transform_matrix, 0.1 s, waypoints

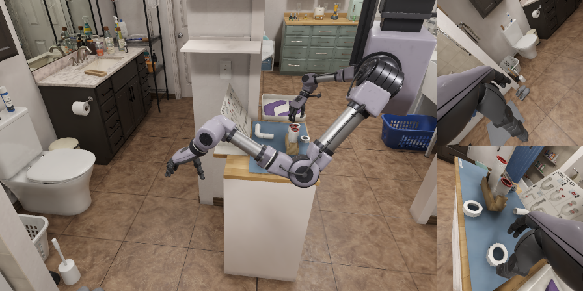R 334 -524 79, 0 0 -100, 51 86 0, 71, tips 15 4 124, 24 90 125, 5 90 125, -11 40 66, -27 38 60. L 593 425 264, 0 0 -100, -100 0 0, 96, tips 15 12 123, 26 -105 124, 5 -106 125, -16 -106 122, -40 -102 103. Base. Camera 158 1151 919, 33 -77 -54, -92 -38 -2
right matrix: -0.862 0.506 0.001 0.334 0.506 0.862 0.004 -0.524 0.001 0.005 -1.000 0.079; gripper: 0.071; thumb: 0.015 0.004 0.124; index: 0.024 0.090 0.125; middle: 0.005 0.090 0.125; ring: -0.011 0.040 0.066; little: -0.027 0.038 0.060
left matrix: 0.000 -1.000 0.000 0.593 -1.000 0.000 0.000 0.425 0.000 0.000 -1.000 0.264; gripper: 0.096; thumb: 0.015 0.012 0.123; index: 0.026 -0.105 0.124; middle: 0.005 -0.106 0.125; ring: -0.016 -0.106 0.122; little: -0.040 -0.102 0.103
base: 0.000 0.000 0.000

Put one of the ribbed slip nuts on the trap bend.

right matrix: -0.862 0.507 0.001 0.334 0.507 0.862 0.005 -0.524 0.002 0.005 -1.000 0.069; index: 0.025 0.090 0.125; ring: -0.012 0.040 0.065; little: -0.027 0.037 0.059
left matrix: 0.000 -1.000 0.000 0.592 -1.000 0.000 0.000 0.425 0.000 0.000 -1.000 0.264
base: -0.001 0.000 0.001
